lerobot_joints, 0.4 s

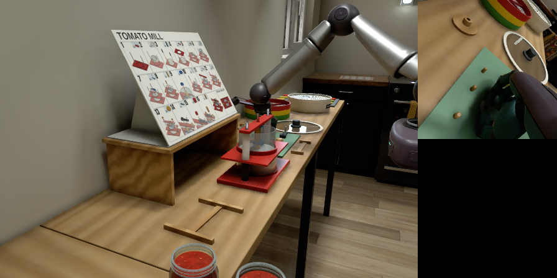R joints 20 57 26 84 -72 62 128, 603 -141 4, 0 0 -100, 8 -100 0, 8, tips 18 30 107, 18 62 108, 6 44 68, -10 40 61, -21 40 55. Torso joints 708. Base. Camera 195 1102 395, 44 -85 -29, -89 -46 0
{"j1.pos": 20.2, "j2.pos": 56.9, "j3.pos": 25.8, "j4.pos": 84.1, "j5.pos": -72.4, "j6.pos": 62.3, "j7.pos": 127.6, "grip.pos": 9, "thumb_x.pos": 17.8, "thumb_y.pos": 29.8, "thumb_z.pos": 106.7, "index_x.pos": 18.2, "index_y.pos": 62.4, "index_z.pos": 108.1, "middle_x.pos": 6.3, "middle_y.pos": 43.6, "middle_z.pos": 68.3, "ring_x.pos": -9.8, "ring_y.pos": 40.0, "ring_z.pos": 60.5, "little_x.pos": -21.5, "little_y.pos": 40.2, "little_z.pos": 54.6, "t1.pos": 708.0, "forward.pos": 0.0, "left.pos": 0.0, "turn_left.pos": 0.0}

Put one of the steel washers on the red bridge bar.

{"j1.pos": 20.0, "j2.pos": 52.5, "j3.pos": 27.0, "j4.pos": 86.6, "j5.pos": -70.6, "j6.pos": 63.4, "j7.pos": 125.7, "grip.pos": 0, "thumb_x.pos": 18.1, "thumb_y.pos": 32.2, "thumb_z.pos": 105.0, "index_x.pos": 18.9, "index_y.pos": 57.8, "index_z.pos": 106.6, "middle_x.pos": 6.3, "middle_y.pos": 44.1, "middle_z.pos": 65.3, "ring_x.pos": -9.8, "ring_y.pos": 41.3, "ring_z.pos": 57.3, "little_x.pos": -21.3, "little_y.pos": 41.3, "little_z.pos": 52.2, "t1.pos": 707.9, "forward.pos": 0.0, "left.pos": 0.1, "turn_left.pos": 0.0}
